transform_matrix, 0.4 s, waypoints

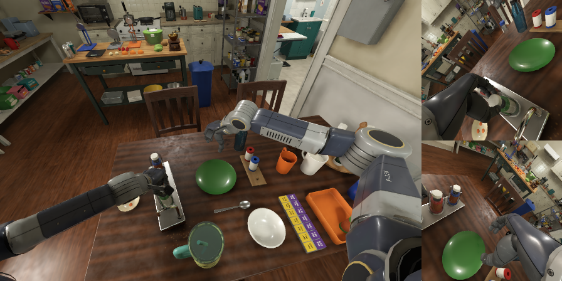R 572 -52 289, 0 0 -100, 85 53 0, 57, tips 15 11 124, 24 83 126, 6 83 125, -10 40 66, -22 39 60. L 447 169 180, 0 1 -100, -98 18 1, 23, tips 18 -27 124, 24 -65 126, 6 -66 126, -10 -40 62, -21 -40 56. Base. Camera 114 -4 778, 70 -5 -71, -7 -100 0
right matrix: -0.527 0.850 -0.002 0.572 0.850 0.527 -0.003 -0.052 -0.001 -0.003 -1.000 0.289; gripper: 0.057; thumb: 0.015 0.011 0.124; index: 0.024 0.083 0.126; middle: 0.006 0.083 0.125; ring: -0.010 0.040 0.066; little: -0.022 0.039 0.060
left matrix: -0.182 -0.983 -0.004 0.447 -0.983 0.182 0.009 0.169 -0.008 0.006 -1.000 0.180; gripper: 0.023; thumb: 0.018 -0.027 0.124; index: 0.024 -0.065 0.126; middle: 0.006 -0.066 0.126; ring: -0.010 -0.040 0.062; little: -0.021 -0.040 0.056
base: 0.000 0.000 0.000

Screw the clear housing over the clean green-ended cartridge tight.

right matrix: -0.527 0.850 -0.003 0.572 0.850 0.527 -0.002 -0.052 0.000 -0.004 -1.000 0.289; index: 0.024 0.084 0.126; little: -0.021 0.039 0.060
left matrix: -0.665 -0.747 -0.006 0.447 -0.747 0.665 0.002 0.169 0.003 0.006 -1.000 0.180; gripper: 0.009; thumb: 0.019 -0.069 0.103; index: 0.020 -0.042 0.117; middle: 0.005 -0.043 0.115; ring: -0.010 -0.041 0.058; little: -0.021 -0.041 0.053
